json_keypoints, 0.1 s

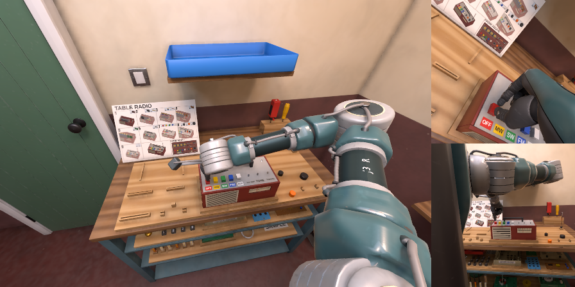R 462 -209 170, 0 0 -100, 93 -36 -1, 0, tips 15 38 124, 16 56 125, 6 43 74, -10 40 66, -21 39 60. Base. Head -31 40. Camera 126 -48 635, 66 -39 -64, -51 -86 0
{"arm": {"points": [462.2, -209.2, 290.4, 452.4, -205.0, 170.5, 471.0, -212.2, 170.4], "thumb": [15.2, 38.3, 124.1], "index": [16.2, 56.0, 125.3], "middle": [6.4, 43.4, 74.3], "ring": [-9.9, 40.1, 66.5], "little": [-20.9, 39.0, 59.6]}, "base": [0.0, 0.0, 0.000], "head": [-0.532, 0.694]}

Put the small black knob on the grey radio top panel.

{"arm": {"points": [461.2, -212.4, 301.7, 450.1, -207.8, 181.8, 471.1, -215.6, 181.7], "thumb": [15.2, 31.3, 124.1], "index": [15.2, 62.0, 125.3], "middle": [6.4, 43.3, 74.4], "ring": [-10.7, 40.1, 66.1], "little": [-21.1, 39.2, 59.2]}, "base": [-0.1, 0.0, 0.000]}
